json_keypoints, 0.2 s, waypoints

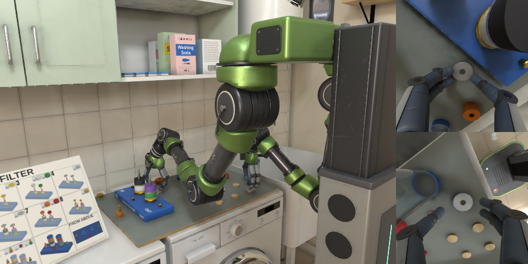R 431 -168 62, 0 0 -100, -91 41 0, 64, tips 0 -41 145, 12 40 147, -12 40 147. L 689 159 45, 0 0 -100, 82 58 0, 31, tips 0 24 145, 12 -23 147, -12 -24 147. Base. Camera -416 737 546, 79 -58 -21, -60 -80 -3
{"right": {"points": [431.2, -167.8, 182.3, 469.9, -185.4, 62.4, 393.0, -151.1, 62.1], "thumb": [0.0, -41.1, 145.3], "index": [11.5, 40.1, 147.0], "middle": [-11.5, 40.3, 146.7]}, "left": {"points": [689.4, 158.8, 165.3, 709.7, 173.5, 45.3, 668.4, 144.4, 45.4], "thumb": [0.0, 24.2, 145.2], "index": [11.5, -23.2, 146.6], "middle": [-11.5, -23.7, 146.8]}, "base": [0.0, 0.0, 0.000]}

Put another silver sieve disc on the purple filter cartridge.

{"right": {"points": [431.5, -167.6, 182.2, 470.3, -185.5, 62.3, 393.0, -151.0, 62.1], "thumb": [0.0, -40.9, 145.3], "index": [11.5, 40.4, 147.0], "middle": [-11.5, 40.4, 145.9]}, "left": {"points": [688.4, 158.9, 152.5, 708.3, 173.7, 32.4, 667.4, 143.9, 32.6], "thumb": [0.0, 23.6, 145.3], "index": [11.5, -23.5, 146.7], "middle": [-11.5, -23.6, 146.9]}, "base": [-0.1, 0.0, 0.000]}
